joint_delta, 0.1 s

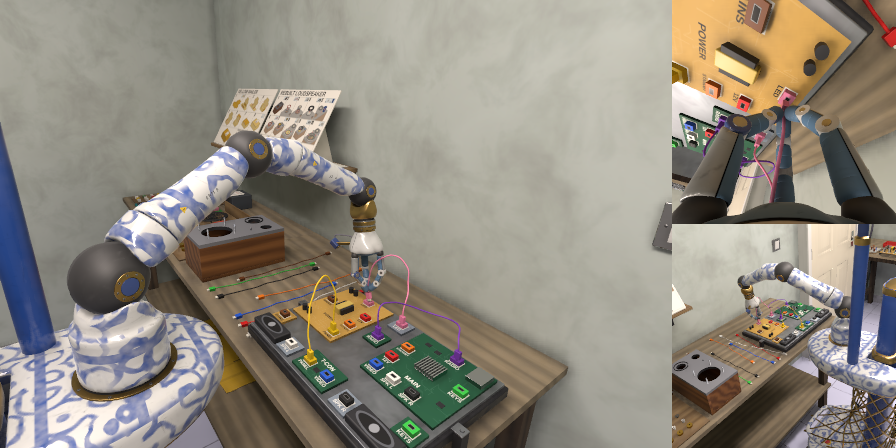R joints -22 56 -26 65 10 65 3, 637 27 103, -4 -23 -97, 100 -3 -4, 1, tips 0 -9 147, 9 5 148, -6 3 146. Torso joints 564. Base. Camera 17 -637 588, 57 75 -33, 80 -60 2

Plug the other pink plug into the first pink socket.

R443534457468451536571499t500501499i498499499m501499499 B500500500
